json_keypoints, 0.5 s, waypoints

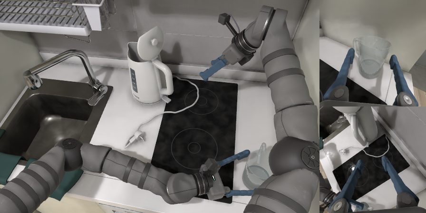R 734 -187 243, 16 52 -84, 90 -42 -9, 58. L 472 -359 80, 44 -89 -13, -90 -44 0, 112. Camera 116 -207 849, 57 20 -79, 22 -97 -9
{"right": {"points": [714.6, -250.2, 343.9, 698.9, -171.2, 246.8, 769.2, -203.7, 240.1]}, "left": {"points": [420.2, -251.9, 95.5, 413.1, -387.7, 79.7, 531.7, -329.9, 80.1]}}

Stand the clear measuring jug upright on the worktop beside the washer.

{"right": {"points": [714.6, -250.0, 343.9, 698.9, -171.1, 246.8, 769.1, -203.6, 240.1]}, "left": {"points": [393.5, -195.7, 179.5, 386.3, -331.5, 163.4, 505.0, -273.7, 164.1]}}
